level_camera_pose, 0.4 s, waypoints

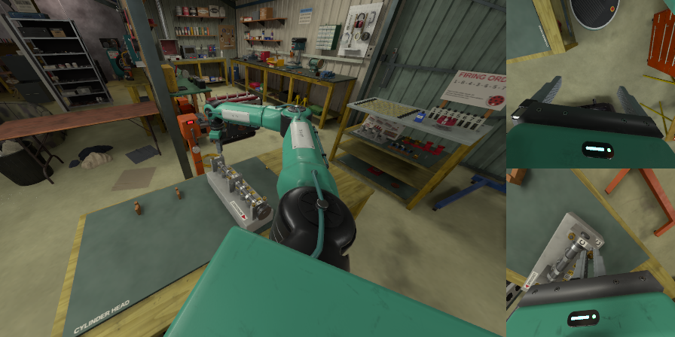R -169 466 741, 0 100 0, 11 0 99, 11. L -418 93 -223, 1 100 0, 17 -1 -98, 110. Base. Head -66 38. Camera 667, 0 62 78, 100 0 0
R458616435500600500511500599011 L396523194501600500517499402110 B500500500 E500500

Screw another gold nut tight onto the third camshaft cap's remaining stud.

R458618436500600500511500599000
